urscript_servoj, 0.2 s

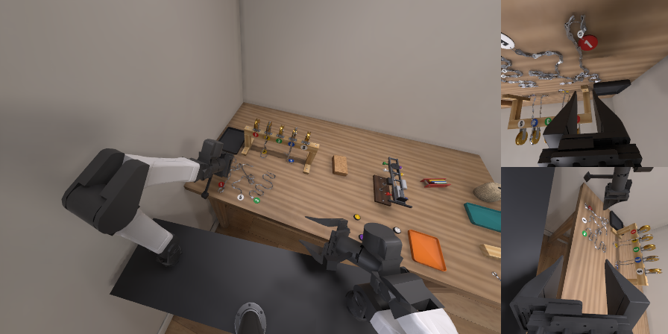R joints 20 -65 169 25 60 113, 210 -119 960, 47 70 -54, 80 -7 60, 75. L joints 13 1 139 -6 92 1, 427 221 874, 71 -13 -69, 19 98 2, 28. Camera 26 16 1497, 58 13 -81, 22 -98 0
servoj([0.3414, -1.1259, 2.9411, 0.4300, 1.0504, 1.9678]) # right
rq_move(0) # right
servoj([0.2261, 0.0206, 2.4218, -0.1075, 1.6059, 0.0123]) # left
rq_move(160) # left

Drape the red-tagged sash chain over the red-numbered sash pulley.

servoj([0.2362, 0.1320, 2.4222, -0.2128, 1.6248, 0.0295]) # left
